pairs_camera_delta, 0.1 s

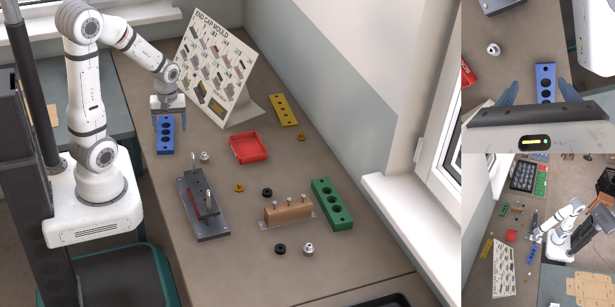R -202 -86 1922, 0 77 64, -100 7 -7, 82. Base. Camera 2015, 0 -76 -65

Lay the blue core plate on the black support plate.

position x=-19 y=-26 z=+41 rotation rx=+0.0 ry=+0.8 rz=+1.4 | base forward=+0 left=+0 turn_left=+0.0
